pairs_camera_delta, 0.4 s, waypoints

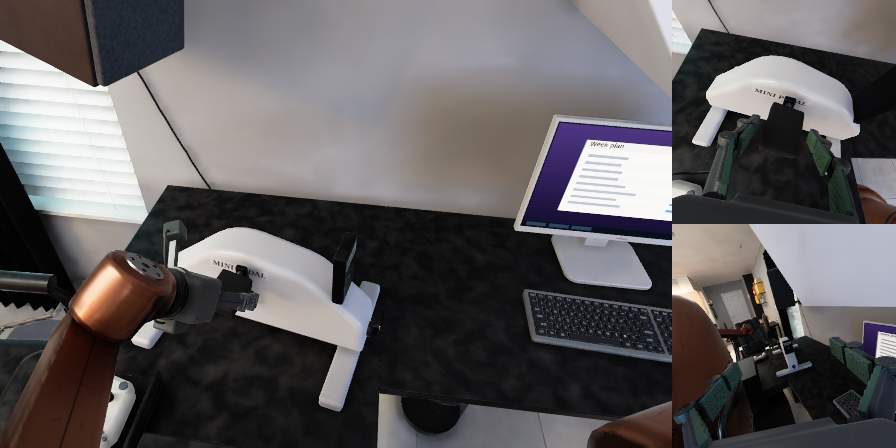R 641 42 397, -89 -24 38, 44 -59 67, 138. L -185 116 743, 17 16 97, 95 22 -21, 83. Camera 799, 4 -75 -66

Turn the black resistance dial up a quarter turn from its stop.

R: position x=+0 y=+0 z=+0 | L: position x=-8 y=-38 z=-40 rotation rx=+13.1 ry=+5.3 rz=-13.5
